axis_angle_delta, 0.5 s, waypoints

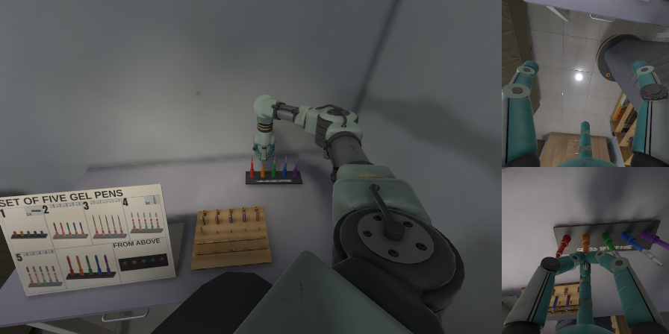R 515 -565 116, 0 0 -100, -98 -21 0, 3, tips 0 -8 146, 8 5 146, -9 5 146. L 359 268 370, 0 1 -100, 0 -100 -1, 142, tips 0 82 147, 71 -41 147, -71 -41 147. Base. Head -45 42. Camera 85 -60 667, 52 -52 -67, -71 -71 0

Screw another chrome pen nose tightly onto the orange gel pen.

right position: -0.1 -0.1 -0.4; rotation: 0.00 0.00 -1.00 55.4; gripper: 0.0; thumb: -0.2 1.4 -0.8; index: -1.6 -0.9 -1.0; middle: 1.8 -1.0 -1.2
left rotation: -0.64 0.51 0.57 0.4
base: 0.0 0.0 0.0
